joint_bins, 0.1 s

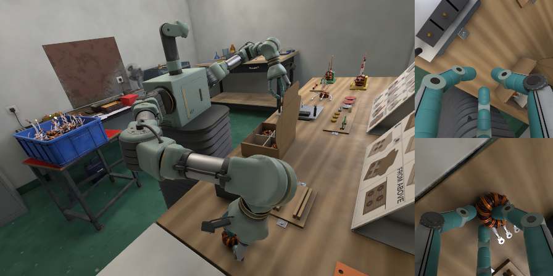R joints 94 51 -101 60 -123 129 35, 495 -456 24, -33 8 -94, -26 95 17, 24, tips 0 -20 146, 17 10 146, -17 10 146. L joints 125 68 -109 125 -106 89 4, 435 289 153, 29 -21 -93, 85 -39 35, 25, tips 0 20 147, 18 -10 146, -18 -10 147. Torso joints 257. Base. Camera 650 -725 472, -52 73 -46, 85 50 -16

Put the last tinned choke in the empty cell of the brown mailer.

128 128 128 128 128 128 128 38 128 131 128 128 129 128 131 126 128 128 128 128 128 128 128 128 46 128 128 128 128 128 128 128 128 128 128 128 128 128
